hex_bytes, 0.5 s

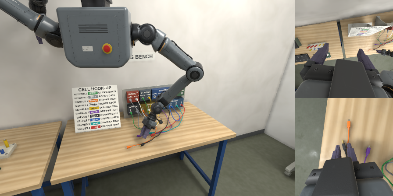R -30 636 873, -43 85 -31, -59 -1 81, 24. L -681 30 1105, 2 99 10, 100 -2 0, 94. Base. Camera 714, 0 38 93, 100 0 0

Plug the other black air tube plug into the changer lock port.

7D07D5890853803798BFC800800800800800800000800800800
